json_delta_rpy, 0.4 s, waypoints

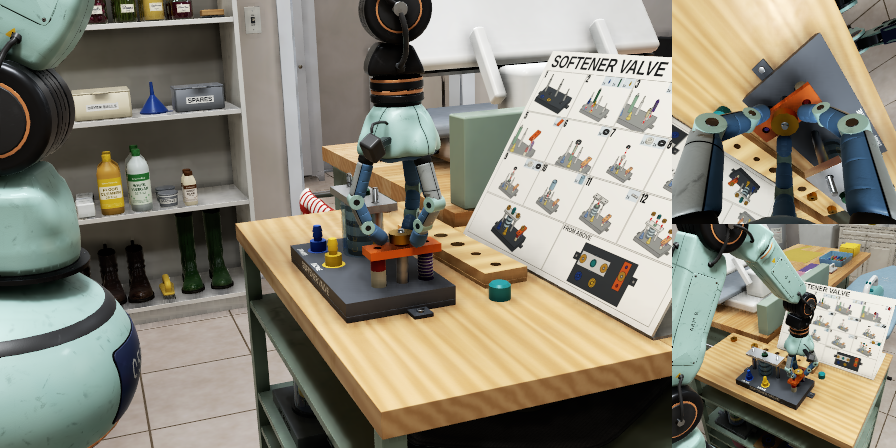R 400 -41 87, 0 0 -100, -46 89 0, 34, tips 0 -25 146, 22 12 146, -22 13 147. Base. Camera 174 -890 340, 16 95 -26, 98 -19 -5

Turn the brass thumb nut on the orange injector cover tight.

{"arm": {"position": {"x": -0.4, "y": 0.2, "z": -0.3}, "rotation": {"roll": 0.0, "pitch": 0.0, "yaw": -2.8}, "grip": 0.16, "thumb": {"thumb_x": 0.0, "thumb_y": 4.9, "thumb_z": 0.0}, "index": {"index_x": -6.2, "index_y": -3.2, "index_z": 0.1}, "middle": {"middle_x": 6.3, "middle_y": -3.7, "middle_z": 0.1}}, "base": {"forward": 0.2, "left": 0.2, "turn_left": 0.0}}
